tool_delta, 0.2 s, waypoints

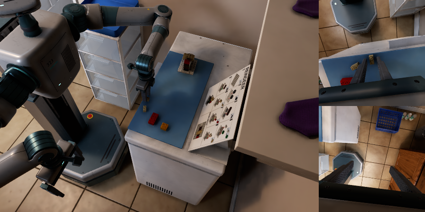R -308 844 251, 0 100 0, -34 0 -94, 128. L -57 1035 743, 0 100 0, 37 0 93, 34. Base. Camera 1927, 1 84 55, 100 -1 0

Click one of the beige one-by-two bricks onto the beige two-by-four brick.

R500500500500500500500 L500500513500500500500 B500500500
